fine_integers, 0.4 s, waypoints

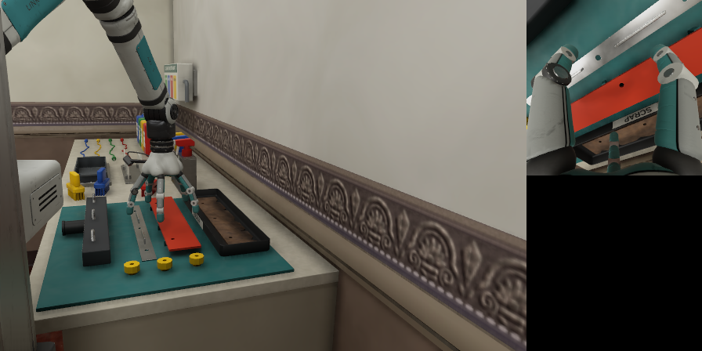R 575 -235 70, 1 -1 -100, 27 -96 1, 158, tips 0 -88 147, 84 -27 147, 52 71 146, -52 71 146, -83 -27 147. Camera -502 -309 411, 96 -17 -23, -17 -99 3
57531,-23492,7012,31017,4262,97,15810,0,-8784,14705,8363,-2694,14678,5178,7108,14633,-5211,7111,14644,-8345,-2714,14685

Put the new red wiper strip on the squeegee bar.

57351,-23207,6886,31271,3224,-21,15810,0,-8774,14710,8355,-2684,14686,5176,7075,14647,-5194,7081,14652,-8306,-2706,14694
